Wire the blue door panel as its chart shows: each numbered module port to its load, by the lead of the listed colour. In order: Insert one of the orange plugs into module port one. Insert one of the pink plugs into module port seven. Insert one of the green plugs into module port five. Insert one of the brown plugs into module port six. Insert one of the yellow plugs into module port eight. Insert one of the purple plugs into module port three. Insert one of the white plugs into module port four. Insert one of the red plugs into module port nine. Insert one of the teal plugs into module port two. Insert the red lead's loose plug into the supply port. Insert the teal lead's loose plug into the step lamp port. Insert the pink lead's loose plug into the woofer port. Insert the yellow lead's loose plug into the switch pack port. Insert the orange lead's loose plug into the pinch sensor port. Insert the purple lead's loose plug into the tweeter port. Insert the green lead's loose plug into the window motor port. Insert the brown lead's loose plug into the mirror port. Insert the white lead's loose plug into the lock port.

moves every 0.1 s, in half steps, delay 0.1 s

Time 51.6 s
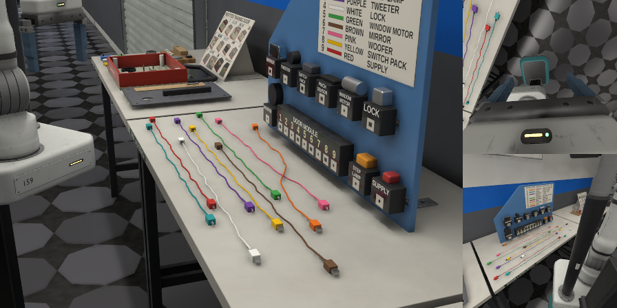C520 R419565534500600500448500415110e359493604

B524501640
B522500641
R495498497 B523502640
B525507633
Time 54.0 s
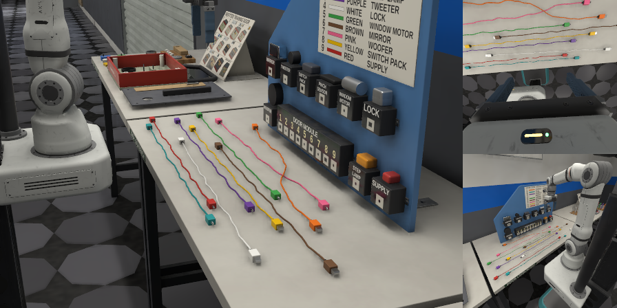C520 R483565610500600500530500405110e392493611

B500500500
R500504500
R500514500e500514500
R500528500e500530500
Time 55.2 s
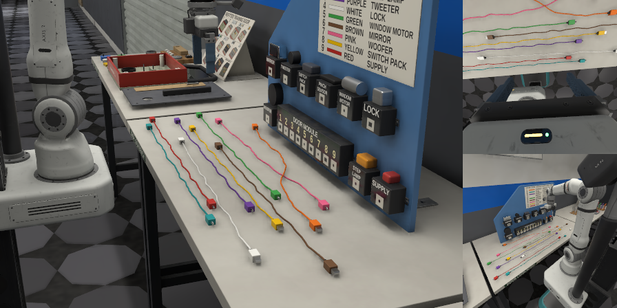C520 R484585610500600500530500405110e392512611

R500542500e500542500
R500542500e500542500
R500542500e500542500
R500540500e500542500
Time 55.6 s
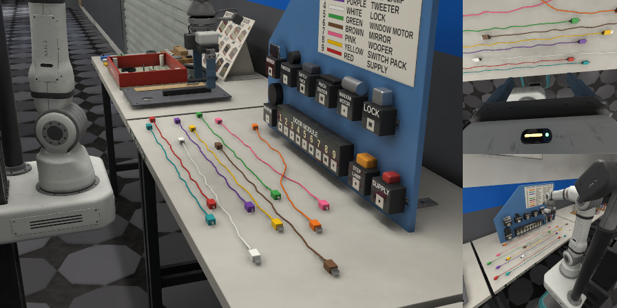C520 R484595610500600500530500405110e392521611

R500540500e500542500
R500540500e500542500
R500540500e498542501
R500538500e498542501
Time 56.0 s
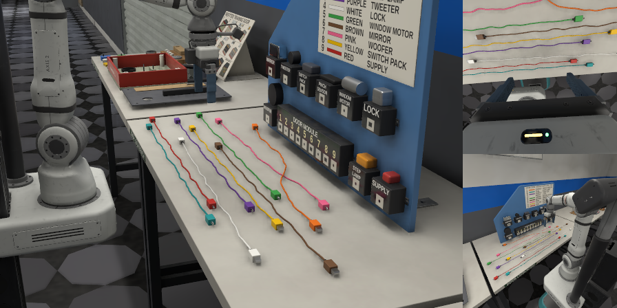C520 R484602610500600500530500405110e392528611

R500532500e498542501
R500522500e498534501
hold
hold
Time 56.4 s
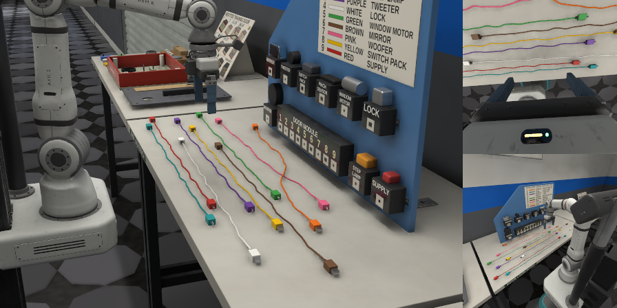C520 R484608610500600500530500405110e392536611

hold
hold
hold
R502506516499494498460
R508510537498486494460
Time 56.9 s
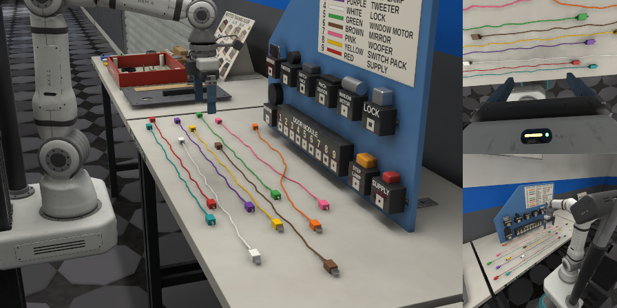C520 R484608610500600500531500405110e392537611

R512514561499478490460
R516518576501472487500
R517520589500468485460
R518522594500466484460
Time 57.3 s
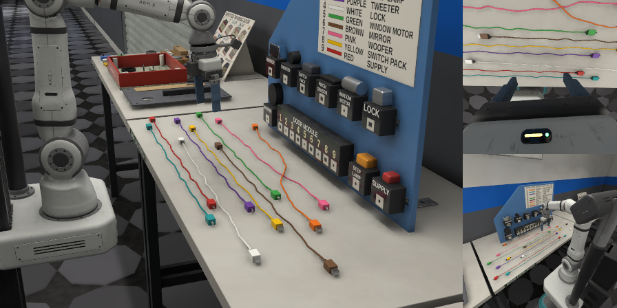C520 R486611622506600499544497410092e391537611

R519522596502466483460
R519522596504466484460
R519522598504466484462
R520522600506466484500
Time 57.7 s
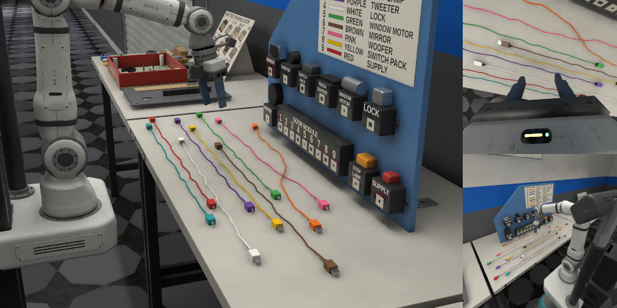C520 R490617645519598503567490426052e395537613

R518522601506466484500
R520520600506466484500
R518520601509466485500
R519522603511466485500
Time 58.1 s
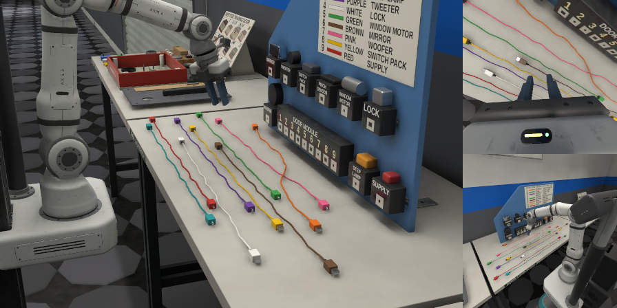C520 R494621667528595513582484444027e401537617

R519522603511466485500
R519520605511466485500
R519520605511466487500
R517522605511466487500
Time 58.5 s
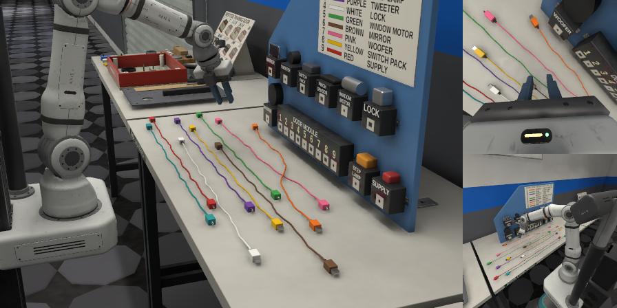C520 R497625686532591525590479462027e407538622

R517524605513466486500
R520524602513468488500
R528532592512472491500
R533542580510476491500
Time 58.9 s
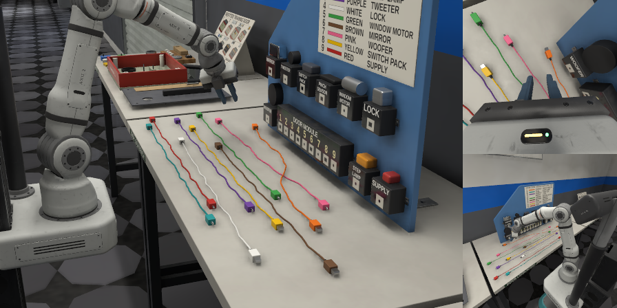C520 R501630708532586540595473483027e416542632

R540552560509482494500
R546554540507490496500
R540548520
R529536509502498499500
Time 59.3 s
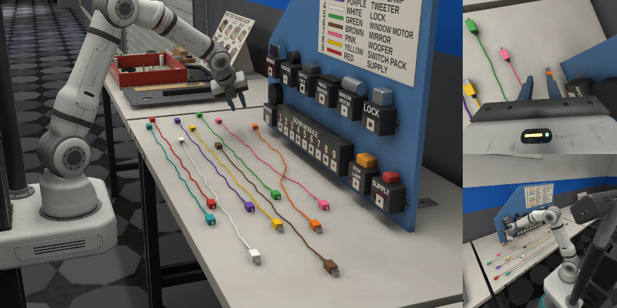C520 R509641722529582549595470494027e428549641

R515518502
hold
R500500500
hold
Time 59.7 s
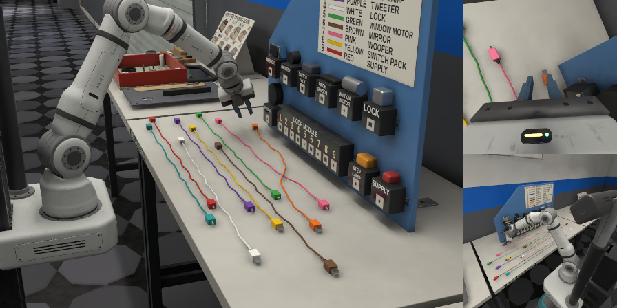C520 R512646723529582550595469495027e432551644

hold
hold
R512512499
R525526500
R532536502500498500500
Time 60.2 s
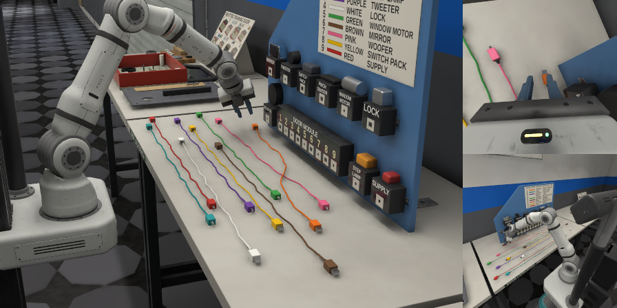C520 R514648723529582550595469495027e434553645

R530536503
R523534500
R515528500
R506516500
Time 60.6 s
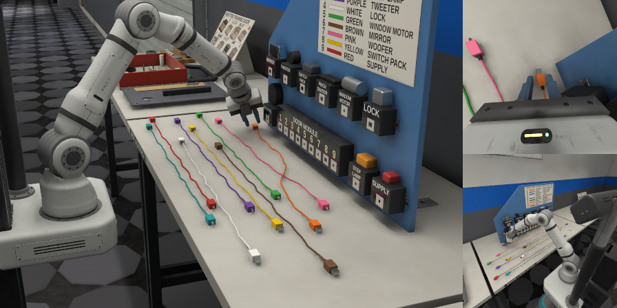C520 R520655724528582550595469496027e440557648

hold
hold
R500502500500500500473
hold
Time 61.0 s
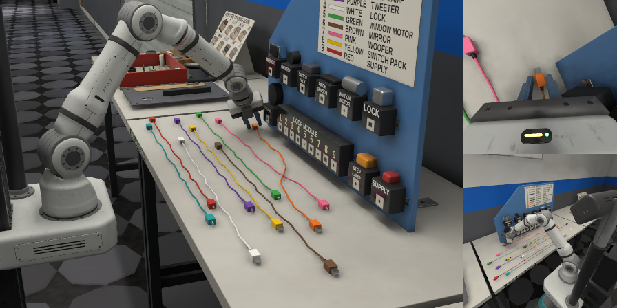C520 R520656724528582550595469496027e440558648

hold
R500502500
hold
hold
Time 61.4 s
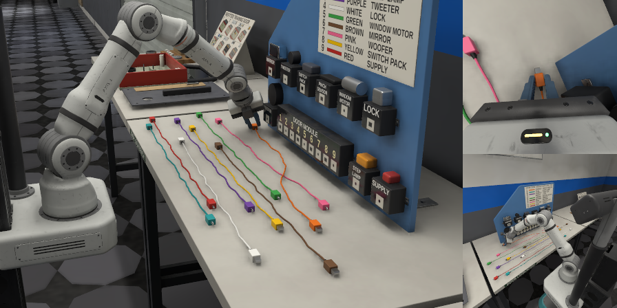C520 R520656724528582550595469496019e440558648

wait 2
R496488499500508500500
R489470499501516502500
R484450496499524504500
R483436492500530506500
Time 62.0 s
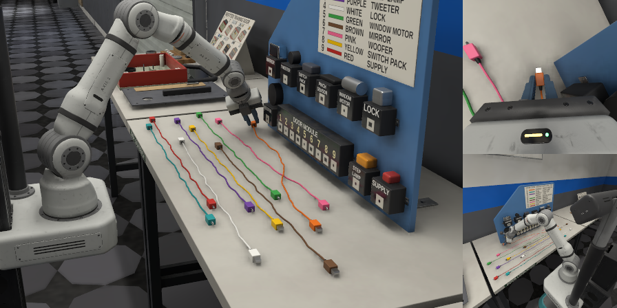C520 R518650723532582547595471486017e436555647

R485436483502536508500
R489446472502538508500
R494462460502538508500
R499474451502538508500
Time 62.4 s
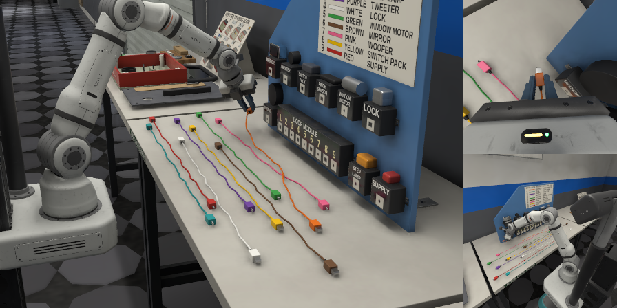C520 R516639719539583540590475464017e430550643

R505486441502538508500
R508494436504538507500
R509496433504538507500
R509496432504538507500
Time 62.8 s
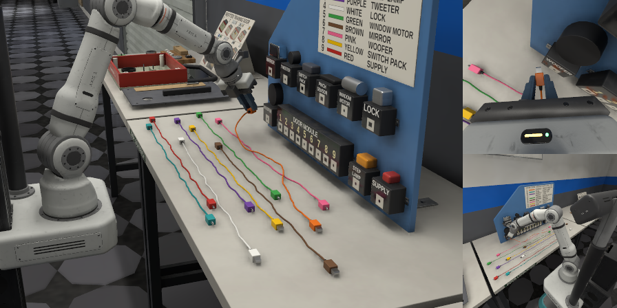C520 R518637704544585529575482437017e425546637

R509496433503538505500
R509498433503538505500
R509498433505538505500
R509496432505538505500
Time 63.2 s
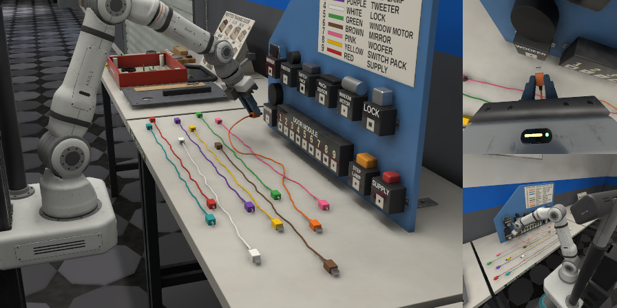C520 R520636690548586519555487417017e422544633

R509498433505538505500
R511502439505536505500
R514516457505534503500
R518530475505530503500
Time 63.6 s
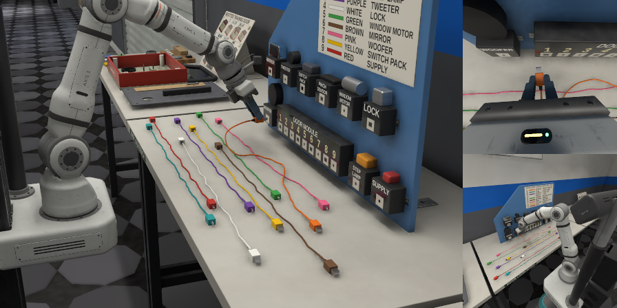C520 R522636678549587511534492406017e422543630

R518536491504524501500
R516530498504518501500
R507516502
R502504501500502500500
